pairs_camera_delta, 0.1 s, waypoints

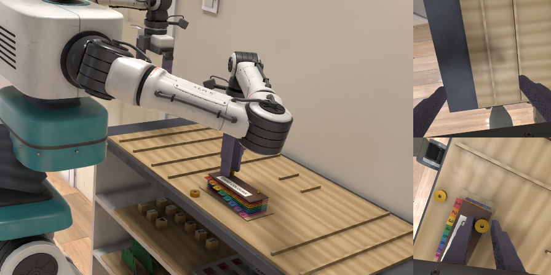R 58 75 1329, -11 93 35, 61 -21 76, 32. L -162 -142 1590, -11 93 35, 59 35 -73, 128. Base. Camera 1399, 11 -93 -35

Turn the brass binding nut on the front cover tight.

R: position x=+0 y=-1 z=-1 rotation rx=+4.4 ry=-36.9 rz=-14.0 | L: position x=+0 y=+0 z=+0
